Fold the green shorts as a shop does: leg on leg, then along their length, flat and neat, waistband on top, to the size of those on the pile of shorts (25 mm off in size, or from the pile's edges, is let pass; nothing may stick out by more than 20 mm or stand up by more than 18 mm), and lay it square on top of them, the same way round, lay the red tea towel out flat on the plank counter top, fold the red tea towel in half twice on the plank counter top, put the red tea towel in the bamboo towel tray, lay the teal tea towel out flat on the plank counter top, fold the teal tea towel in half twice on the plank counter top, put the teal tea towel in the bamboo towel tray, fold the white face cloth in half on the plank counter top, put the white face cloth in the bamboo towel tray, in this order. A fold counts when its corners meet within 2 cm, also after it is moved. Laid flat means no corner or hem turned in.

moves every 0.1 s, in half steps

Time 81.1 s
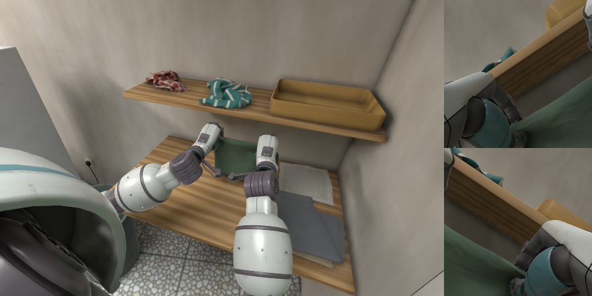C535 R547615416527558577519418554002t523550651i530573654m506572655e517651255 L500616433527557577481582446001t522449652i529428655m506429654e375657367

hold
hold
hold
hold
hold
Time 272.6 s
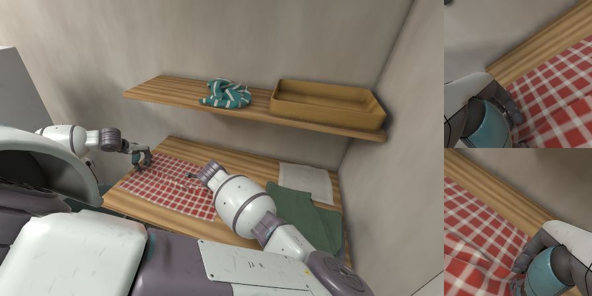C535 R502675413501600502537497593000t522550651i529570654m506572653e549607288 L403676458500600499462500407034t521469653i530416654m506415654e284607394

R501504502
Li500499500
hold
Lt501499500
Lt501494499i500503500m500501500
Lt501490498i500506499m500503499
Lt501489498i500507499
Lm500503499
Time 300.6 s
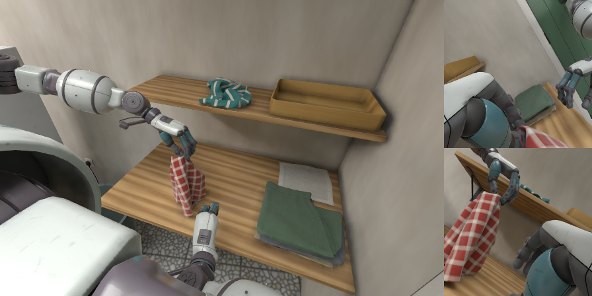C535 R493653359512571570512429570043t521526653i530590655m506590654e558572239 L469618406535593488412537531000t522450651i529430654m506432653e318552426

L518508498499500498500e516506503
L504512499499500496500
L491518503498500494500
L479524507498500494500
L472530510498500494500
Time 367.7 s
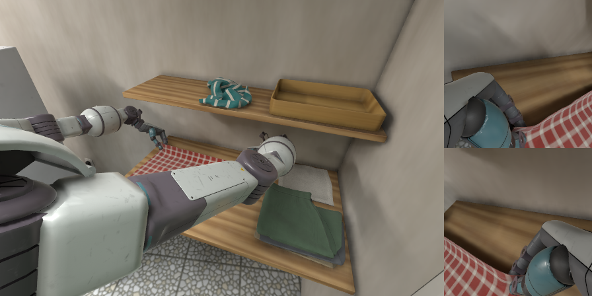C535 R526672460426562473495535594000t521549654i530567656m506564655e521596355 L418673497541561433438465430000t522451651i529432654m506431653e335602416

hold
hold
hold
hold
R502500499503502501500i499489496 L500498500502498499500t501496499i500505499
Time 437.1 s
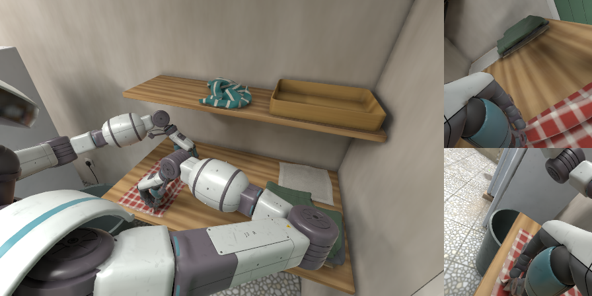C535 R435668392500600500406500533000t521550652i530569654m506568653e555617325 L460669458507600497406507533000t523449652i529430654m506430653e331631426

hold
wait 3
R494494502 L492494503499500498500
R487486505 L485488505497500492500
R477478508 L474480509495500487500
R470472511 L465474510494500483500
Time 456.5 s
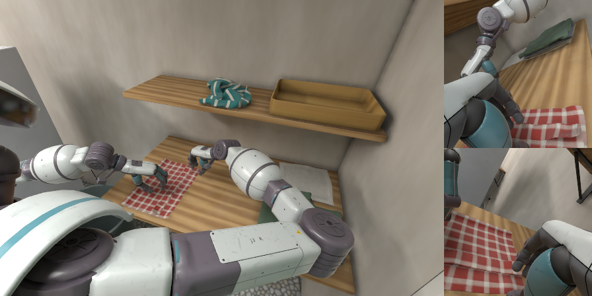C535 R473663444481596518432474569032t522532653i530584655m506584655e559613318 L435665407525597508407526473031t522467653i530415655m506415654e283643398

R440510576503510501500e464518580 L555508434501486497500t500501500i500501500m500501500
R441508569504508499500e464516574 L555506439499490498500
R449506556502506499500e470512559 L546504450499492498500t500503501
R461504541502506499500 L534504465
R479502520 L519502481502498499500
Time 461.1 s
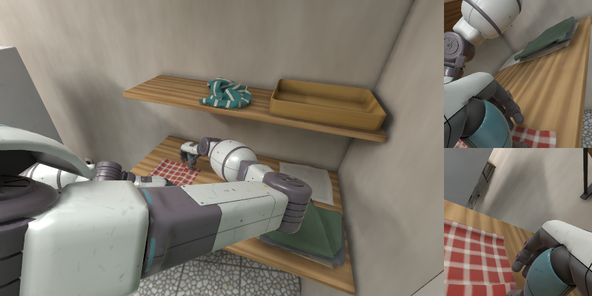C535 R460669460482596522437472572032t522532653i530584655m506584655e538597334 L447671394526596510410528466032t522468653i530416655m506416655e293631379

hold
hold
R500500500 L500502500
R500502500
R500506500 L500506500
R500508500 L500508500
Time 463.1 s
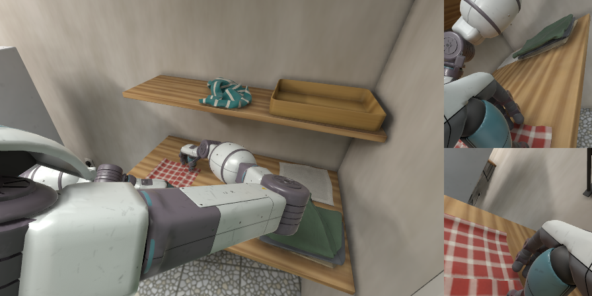C535 R460673460482596521437472573030t521533653i530584655m506584655e537598334 L446674394525596510410527466031t521467653i530416655m506416655e293632378

R525506491501504502500t501497501e514494485
R533506486501506502500
R538506482500508500500t499495501 L500506500
R541506479500508500500t499494502
R543506479500508500500t499493502
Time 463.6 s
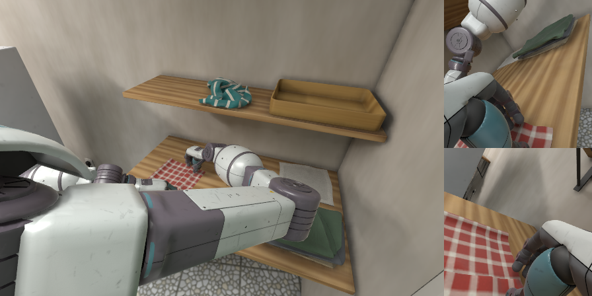C535 R468673456483596523441472576029t523535653i530584655m506584655e542596329 L446674394525596510410527466031t521467653i530416655m506416655e293632378

R543506477500508500500 L499506498t501504501
R541506477500506500500t498492501
R540508475500506500500t498492501
R540508474500508500500t498491501 L497506499
R538508470500508500500e519488464 Lt502505501
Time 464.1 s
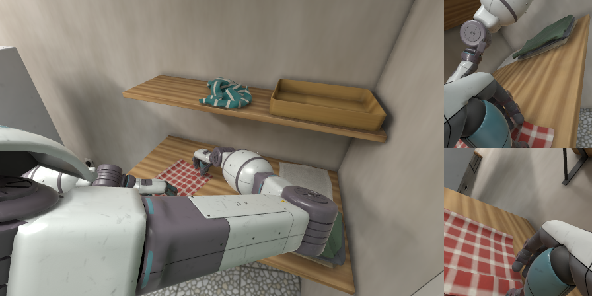C535 R478672450484596524447471580030t522534653i530584655m506584655e547595320 L446674394526596510410528466030t521466653i530416655m506416655e293632378

R538508468500508500500e521488463 L497506499
R536508464500508500500t498491501e520490461 L497506499t501506501e495498498
R534510463498508501500t498493500 L497506497t501506501e495500498
R534508463498508501500 Le494500496
R529510462500508500500 L497506497
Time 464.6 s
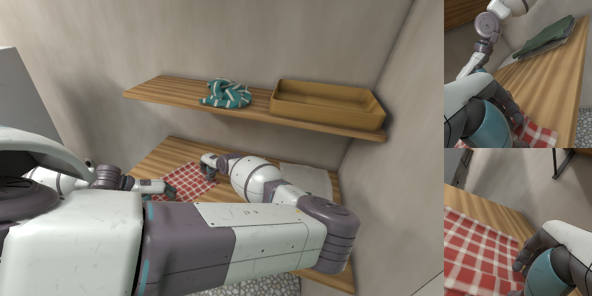C535 R487672442486596525453472583032t521532653i530584655m506584655e552592310 L445674393526596510410528466030t522467653i530416655m506416655e292631378

R529508462500508500500 L497506497t500507501
R529510460500506500500t500493501 L496506495
R528508459500506500500 L497506497
R525508457500508500500 L495506498
R523510456500508500500 L495506498
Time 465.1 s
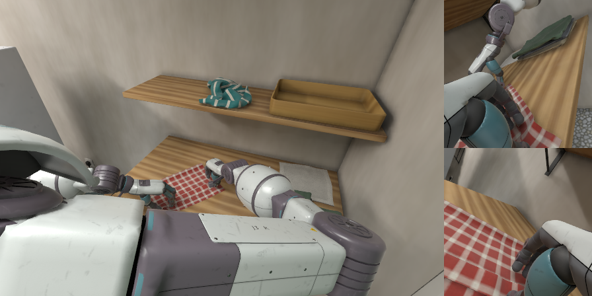C535 R493672432488596526458471586032t521532653i530584655m506584655e555591298 L445674393526596510410528466031t522467653i530416655m506416655e291631377

R521510457500508500500t500493502 L494506496
R518510455498508501500 Lt500507501
R518510454498508501500 L495506498
R518510454500508500500 L495506498
R515510452500506500500t500491501 L492508496
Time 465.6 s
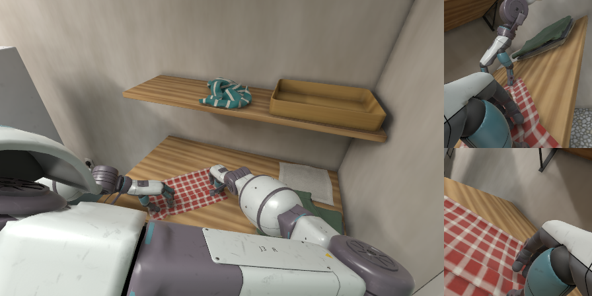C535 R498672421490596527464472589030t521533653i530584655m506584655e557592286 L444674392526596510410528466032t522468653i530416655m506416655e290631376

R513510453500506500500 L492508496t499507501
R511510452500508500500t500490501 L492506496
R509510452500508500500 L494506496
R506510451500508500500 L494506496
R506510451500508500500 L492506496
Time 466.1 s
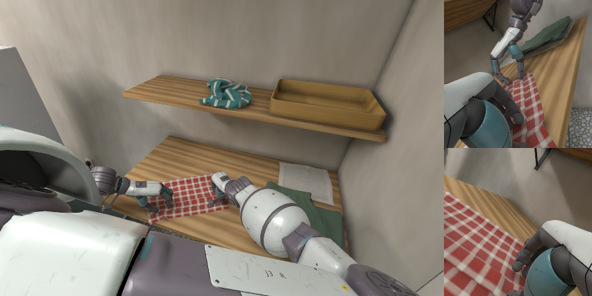C535 R500672410492596527470471591031t521532653i530584655m506584655e558591273 L442674391526596510410528466032t521468653i530416655m506416655e289631376

R504510452499506503500 L492506496
R504510452499506503500t501490502 L492508496
R502512451500508500500 L494508496
R500512451500508500500 L492506494t501507501
R499512449500508500500 L492506494
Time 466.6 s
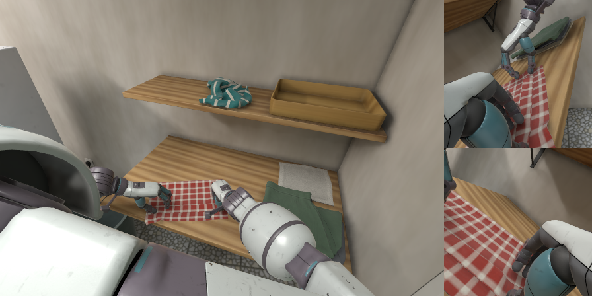C535 R501673398493596528476471593030t521534653i530584655m506584655e557590261 L440674390526596510410528466032t521468653i530416655m506416655e287630375

R497512450500506500500 L492508496
R494512451500506500500t500489501 L492508496
R492512454500508500500 L492506496
R488512453500508500500t500488501e496494465 L492506496
R488510453500508500500e497490467 L492506494e490496495
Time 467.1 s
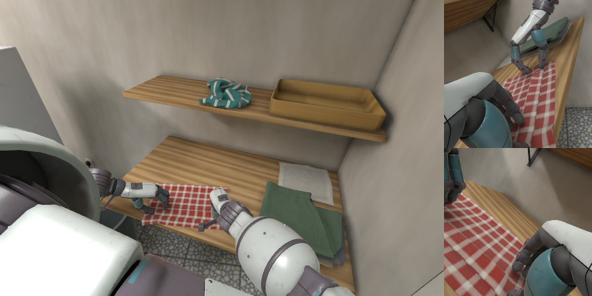C535 R499673386495596528481471594030t521533653i530584655m506584655e556588251 L439674388526596510410528466032t521468653i530416655m506416655e285630374

R486510454500506500500e495492466 L490506495e490496495
R486510454501506502500t501488502 L490506497e489496493
R486512454499508503500 L492508494e491500493
R486512454498508501500 L492508494e491498493
R487512458500506500500 L492508494e491498493
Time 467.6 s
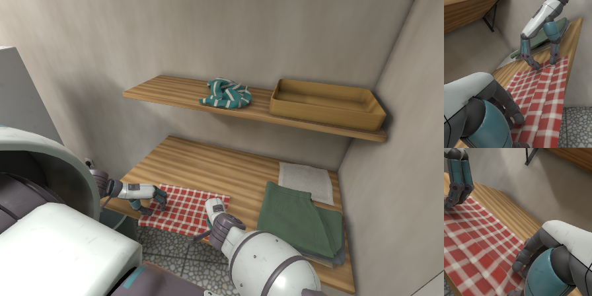C535 R495673375496596528487472595031t521532653i530584655m506584655e556584244 L437674387526596510410528466032t522468653i530416655m506416655e283629373

R489512462500506500500t502488502 L492508496e491500493
R491512469 L494508496e492500494
R493512479 L495508498e494500496
R496510489501502502500 Lt500507501e494500496
Lt499507501
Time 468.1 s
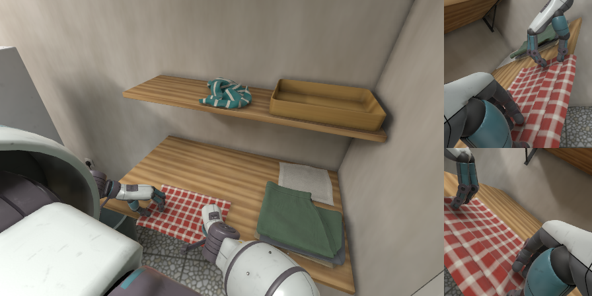C535 R493673368497596528490472595031t521533653i530584655m506584655e555582240 L436674386526596510410528466031t522468653i530416655m506416655e282628372

R501512497 L498506501
hold
R501510497502500499500t502486501 L498506501501498497500t499508501m500499500
R501502496504500501500 L496498499502498495500
R500492494509500501500t501485501i500502500m500502500 L492486496504498492500t499510501i500498500m500498500
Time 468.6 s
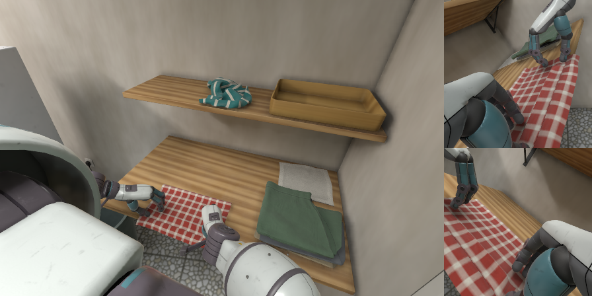C535 R493672368497595530490470595036t523528654i530584655m506584655e555581239 L435673386528595511411530466036t521472654i530416655m506415655e281629371

R500480489517500500500 L488474496506496485500
R501470485522502503500t499491500i500503500m500503500 L487468492508494480500t500501500
R499474479527502503500t499502500e487488458 L481474488511492477500t501496500i500498500m500498500
R498486475528500503500t499508499m500502500e482498455 L477486483512492475500t501496499
R498498471528500503500t499509499i500501500e473514446 L476500479512492475500e458512409
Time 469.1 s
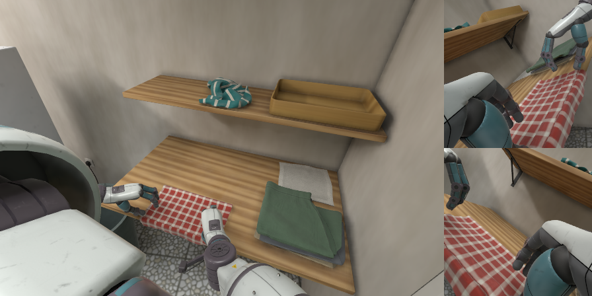C535 R493666364495587549491451587044t522523654i530587655m506588655e553578230 L431667384544587520421549464040t521473653i530413655m506413655e272630357

R497502467528500503500i500501500m500501500e456532428 L475502477515492476500t500498500e462510408
R498508463527500503500 L474506473513492476500t500501500i500499500m500499500e466516397
R500510458526500502500e439542415 L472508469513492476500t500501500e473522378
R502508457523502500500i500501500m500501500e456522441 L474508469514492478500i500498500m500498500e482524364
R501508461522500501500e476504468 L476508472512494481500e496526355
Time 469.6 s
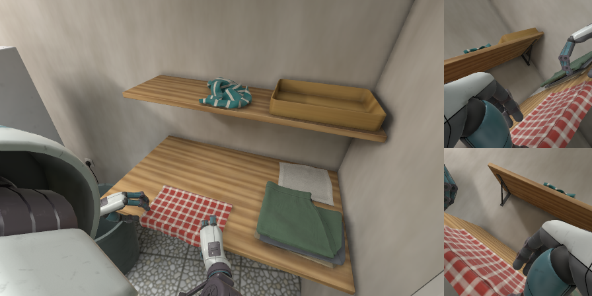C535 R493667355494574567492433574042t521527653i530589655m506589655e541585213 L425667377559574533435567465042t521473653i530411655m506411655e264634331

R501510466520500504500 L479510476511494482500e512530339
R501512468520500504500t500499500i500501500m500501500 L482512479509494482500t500501500m500499500
R498508471520500502500 L482512479509494484500
R499508473520500502500 L482514479510494486500
R502510474520500502500t500499500i500501500m500501500 L480514479509494484500t500501500i500499500e609522295
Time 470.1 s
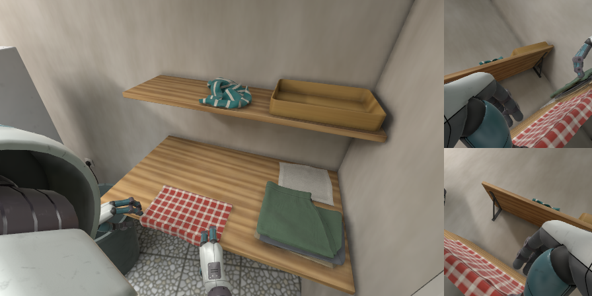C535 R493668348492563578494422562043t521526653i530590655m506590655e540585211 L421668373567563540446578468043t521474653i530410655m506410655e274641284

R502514476520500502500 L481516483509492484500e622512320
R503516478522500503500 L483518487511490482500t501500500i500500499e618504353
R502526480524500502500t500499500i500501500 L485526488512490481500t500501500i500499500m500499500e615502386
R502538480526500502500t500500501i500500499 L485538486516490478500t500501500i499500500m500500499e608502416
R502546480525500504500t500499500i500501500m500501500 L487546488516490478500i500499500m500499500e591506445
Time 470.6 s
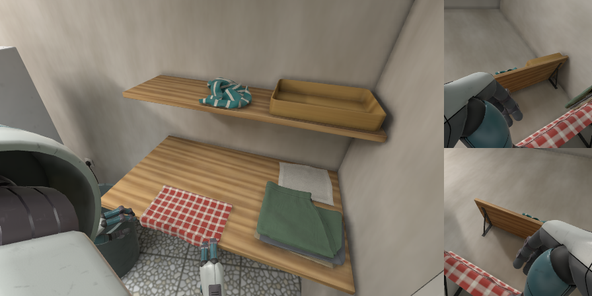C535 R493674342491543590495410543045t521525654i530591654m506591655e534595209 L416675369573543553465590475045t521475653i530409655m506409654e304643249

R501548485523500505500e474564516 L490548491514490480500t500501500m500499500e565510475
R500542489520500502500e486552526 L496542495512492485500e539512497
R502532495515500499500e491538524 L497532499509496489500e523512507
R501522497506500500500e494522515 L497522499504498492500e513508506
R499510498503500501500 Le503504503
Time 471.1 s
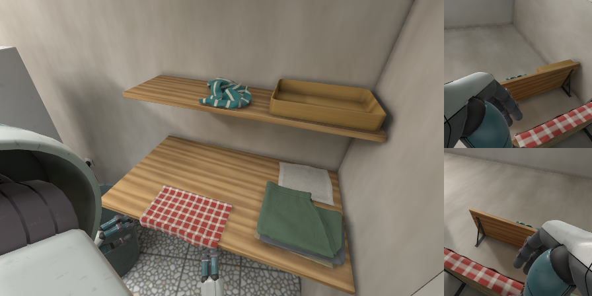C535 R494682340490530595497405530047t521524653i530592655m506592655e530608213 L415682368574530560477595481046t521475653i530409654m506408655e315645246

hold
hold
hold
E508499
E528497
E559494
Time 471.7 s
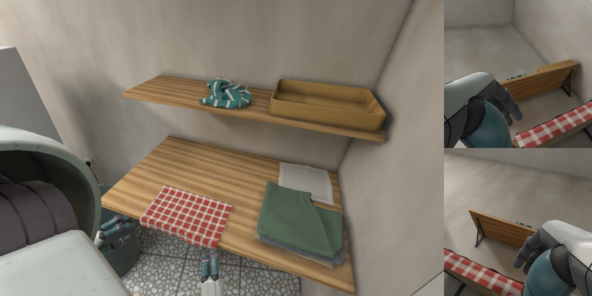C535 R494682340490530595497405530047t521524653i530592655m506592655e530608213 L415682368574530560476595481046t521475653i530409654m506408655e315645246

E592491
E622488
E644485
E657484
E661484
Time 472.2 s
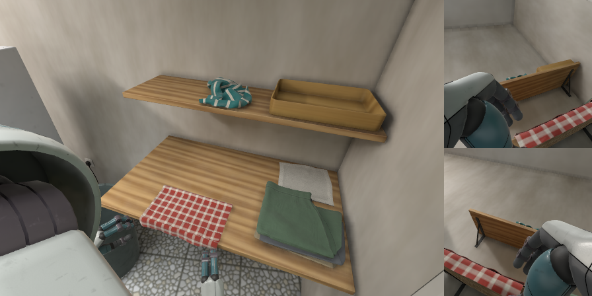C535 R494682340490530595497405530047t521524653i530592655m506592655e530608213 L415682368574530560476595481046t521475653i530409654m506408655e314645246

E654485
E637486
E611489
E578492
hold
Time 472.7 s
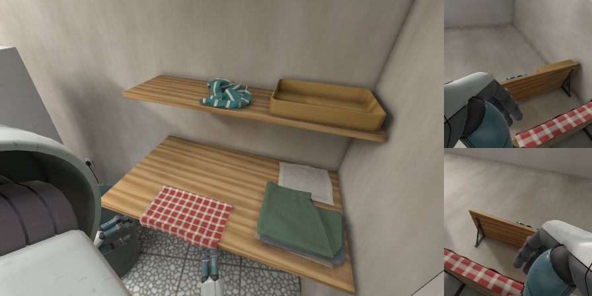C535 R494682340490530595497405530047t521524653i530592655m506592655e530608213 L415682368574530560476595481046t521475653i530409654m506408655e314645246

hold
hold
hold
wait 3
E496500
E480501
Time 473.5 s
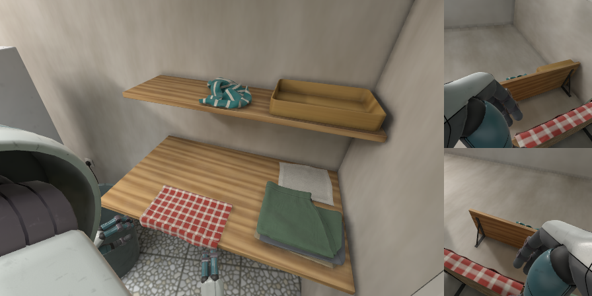C535 R494682340490530595497405530047t521524653i530592655m506592655e530608213 L415682368574530560476595481046t521475653i530409654m506408655e314645246

E452503
E419504
E387506
E362507
E345508
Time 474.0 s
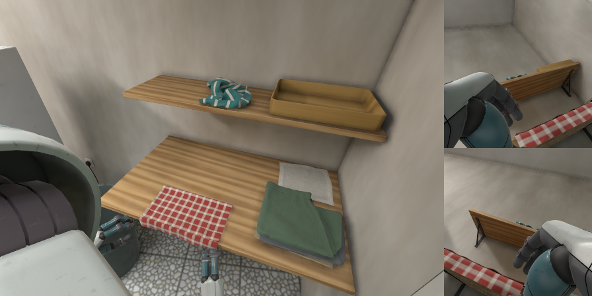C535 R494682340490530595497405530047t521524653i530592655m506592655e530608213 L415682368574530560476595481046t521475653i530409654m506408655e314645246

E339508
E343508
E357507
E380506
E411504
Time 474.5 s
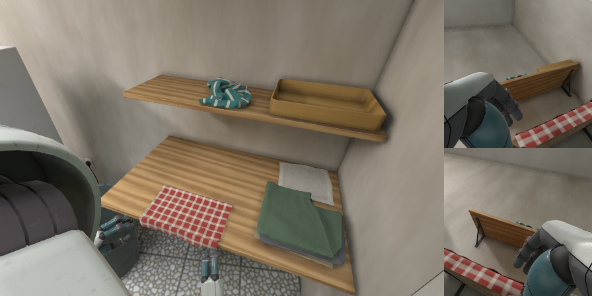C535 R494682340490530595497405530047t521524653i530592655m506592655e530608213 L415682368574530560476595481046t521475653i530409654m506408655e314645246

E446503
hold
hold
hold
hold
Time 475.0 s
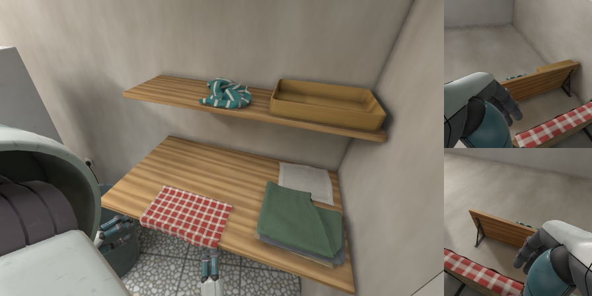C535 R494682340490530595497405530047t521524653i530592655m506592655e530608213 L415682368574530560476595481046t521475653i530409654m506408655e314645246

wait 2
B499500500
B493498500
B482495500
B468491500
B455488500
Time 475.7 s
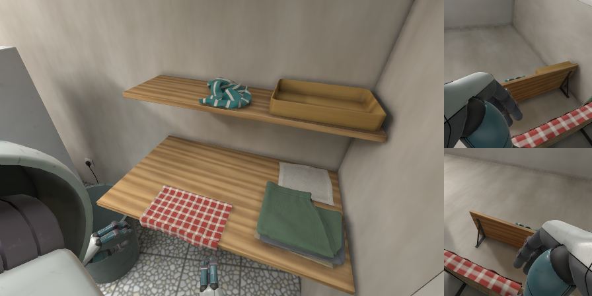C535 R493682332490530595497405530047t521524653i530592655m506592655e529608206 L414683359574531560476595481046t521475653i530409654m506408655e314645239

B445486499
B440484499
B438483499
B439483500
B443485500
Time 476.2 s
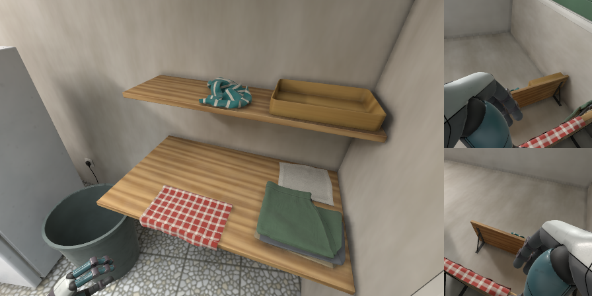C535 R491682301490530595497405530047t521524653i530592655m506592655e527608175 L412682329574530560476595481046t521475653i530409654m506408655e312645208

B450487500
B460489500
B473493500
B487497500
hold
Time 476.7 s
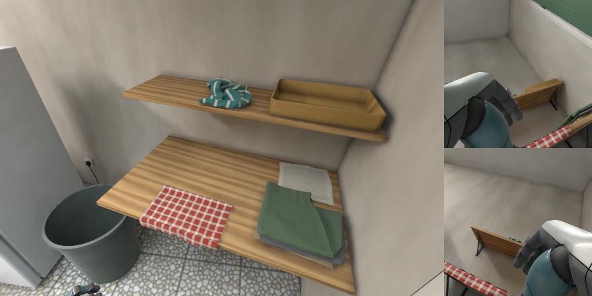C535 R490682282490529595497404529047t521524653i530592655m506592655e525608155 L411682310574530560476595481046t521475653i530409654m506408655e310645189

hold
hold
hold
hold
hold
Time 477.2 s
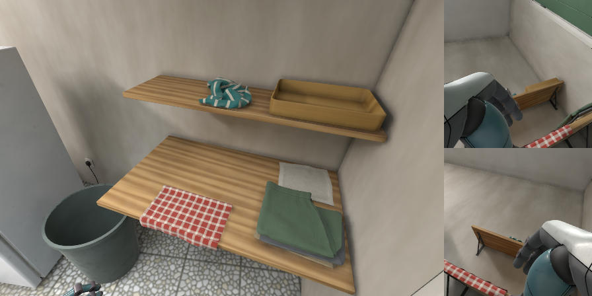C535 R490682283490530595497405530047t521524653i530592655m506592655e525608156 L411682311574530560476595481046t521475653i530409654m506408655e310645189

hold
R501500502
hold
hold
R499496503499502496500e507494502 L501500504i500499500e494502506
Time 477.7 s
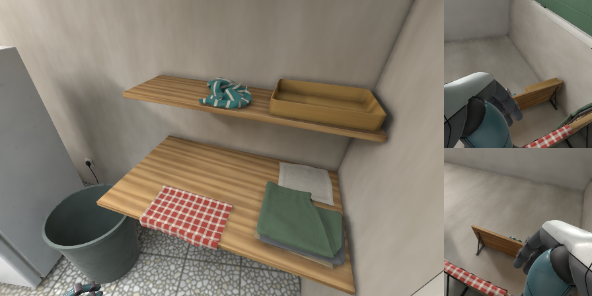C535 R490682283491530595497405530047t521524653i530592655m506592655e525608156 L411682311574530560476595481046t521475653i530409654m506408655e310645189

R496494508495506491500t500499500m500501500e512486504 L501500510t500501500m500499500e488506515
R494490513491510486500 L502500518500498500500e486508522
R491488516488512483500i500501500 L503500522i500499500m500499500e487510524
R490486520486514479500t500499500 L504500524502498499500t500501500e485512529
R490486525486516477500m500501500 L503500527502498499500i500499500m500499500e480514534
